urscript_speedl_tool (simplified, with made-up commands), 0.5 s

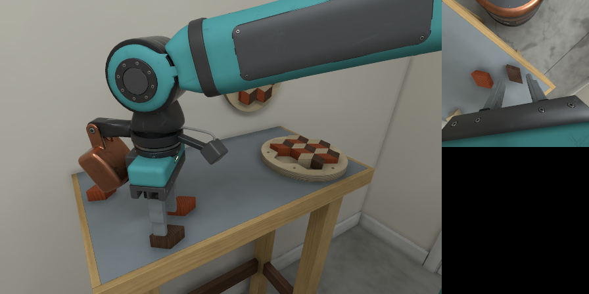R -83 283 325, 0 100 0, -11 0 -99, 45. Camera 342, 1 44 90, 100 -2 0

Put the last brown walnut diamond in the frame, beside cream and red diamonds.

speedl(in_tool([0.002, -0.004, 0.041, 0.00, 0.00, 0.00]), a=5)
rq_move(151)
